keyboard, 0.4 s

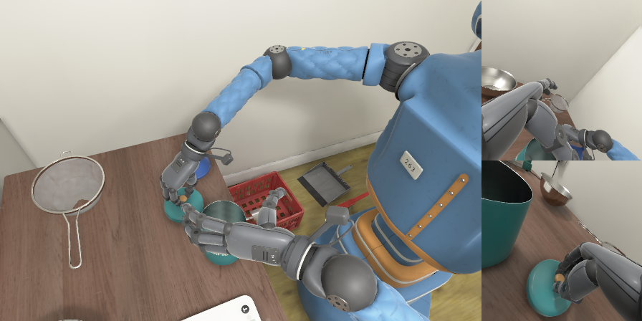R -134 697 465, 0 100 1, -76 0 -65, 10, tips 17 32 123, 25 60 125, 6 56 124, -13 52 121. L 4 440 292, -28 26 92, 96 0 29, 96, tips 17 37 107, 32 -130 106, 6 -131 108, -21 -131 104. Camera 1491, 3 76 66, 100 -4 0

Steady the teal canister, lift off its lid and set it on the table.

R> d1 r1 s1 z4 thumb -9 -42 21 index 2 30 14 middle 0 16 7 ring 0 2 0
